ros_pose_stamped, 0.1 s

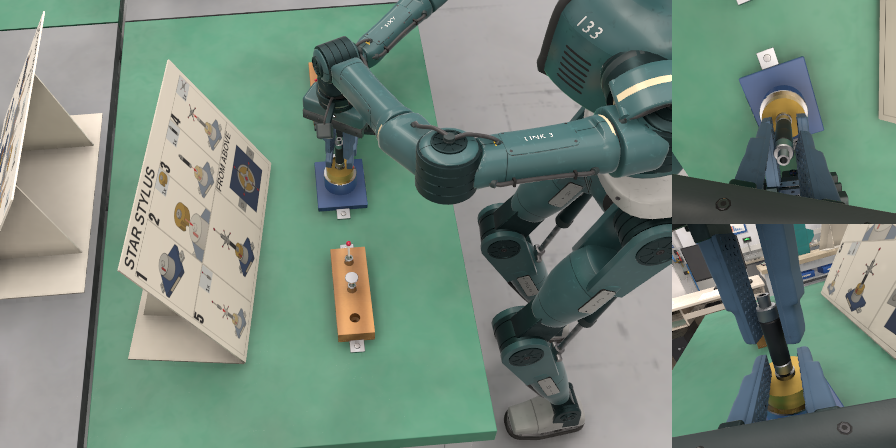R 492 3 70, 17 97 -15, 98 -17 0, 26. L 492 8 108, 0 0 -100, 86 -51 0, 24. Base. Camera 536 1061 1310, -2 -59 -80, -100 6 -2
right_pose: {position: {x: 0.4916, y: 0.0027, z: 0.0696}, orientation: {x: -0.580, y: -0.487, z: -0.501, w: 0.419}}
right_gripper: {position: 0.0261}
left_pose: {position: {x: 0.4918, y: 0.0075, z: 0.1085}, orientation: {x: -0.870, y: -0.493, z: 0.000, w: 0.001}}
left_gripper: {position: 0.0242}
base: {forward: 0.0000, left: 0.0000, turn_left: 0.000}

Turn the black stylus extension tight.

right_pose: {position: {x: 0.4910, y: 0.0011, z: 0.0610}, orientation: {x: -0.587, y: -0.490, z: -0.494, w: 0.415}}
left_pose: {position: {x: 0.4929, y: 0.0078, z: 0.1084}, orientation: {x: -0.725, y: -0.689, z: 0.000, w: 0.000}}
